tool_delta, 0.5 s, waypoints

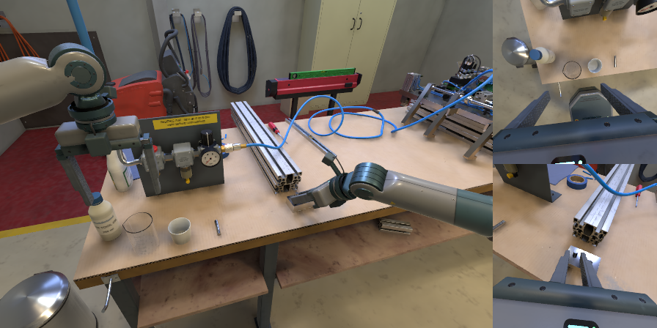R 171 538 585, -43 71 56, 80 0 61, 26. L -268 356 404, 0 100 0, 96 0 27, 128. Camera 586, 0 57 82, 100 0 0

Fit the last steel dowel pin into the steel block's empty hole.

R503491482500499497500 L500500500500500500500
